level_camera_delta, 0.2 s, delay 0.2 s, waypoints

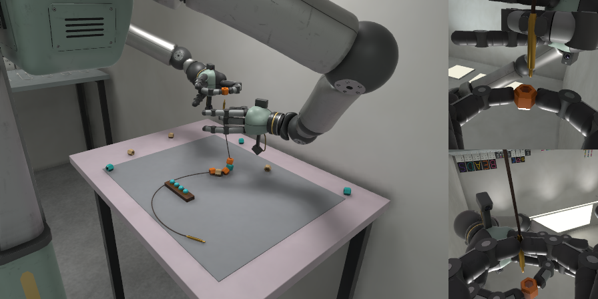R 1 301 871, -87 0 50, -50 -1 -87, 0, tips 0 -12 129, 23 78 145, 0 5 131, -23 84 143. L 7 237 858, 38 0 -92, 92 0 38, 17, tips 0 20 128, 23 -87 141, 0 -15 130, -23 -79 145. Base. Camera 487, 1 43 90, 100 -2 0

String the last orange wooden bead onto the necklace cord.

R500501501499501500500t500505497i500501500m500490493r500505496 L503504505505500510486t500496498i500500500m500508497r500499500 B500500500
